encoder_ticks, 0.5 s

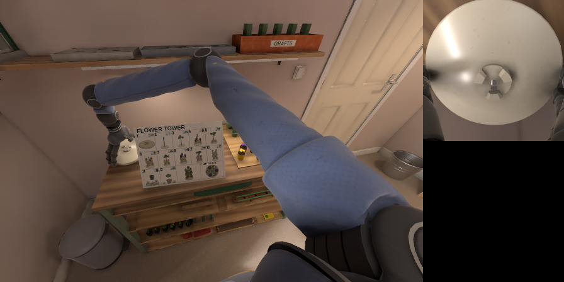R joints 101 5 -108 80 -69 0 35, 895 140 80, 26 4 -96, -62 77 -14, 152, tips 0 -102 171, 15 102 172, -15 101 172. Torso joints 601. Base. Head -25 39. Camera 138 -38 647, 70 -33 -64, -42 -91 0
3202,2109,819,2958,1261,2043,2450,152,0,-102,171,15,102,172,-15,101,172,601,0,0,2048,1764,2493

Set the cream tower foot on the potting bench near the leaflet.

3211,2076,820,2995,1245,2075,2553,152,0,-79,180,15,85,178,-15,83,179,602,0,0,2048,1765,2493
